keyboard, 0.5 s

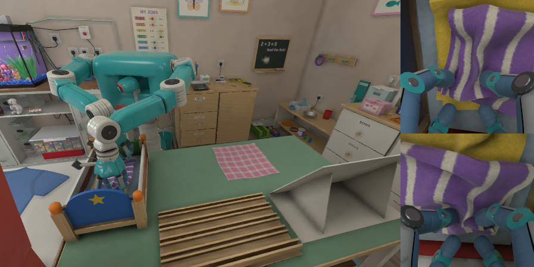R -291 464 588, 25 97 -2, 52 -12 84, 26, tips 0 -21 121, 19 0 121, 0 19 120, -18 0 121. L -267 462 417, -1 99 -15, -85 7 52, 36, tips 0 25 123, 25 0 123, 0 -25 123, -25 0 123. Base. Camera 546, 1 50 87, 100 -3 0

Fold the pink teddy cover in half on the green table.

R> a1 r15 s2 z9 thumb 0 -8 3 index 12 0 5 middle 0 12 5 ring -14 0 6 L> r13 x1
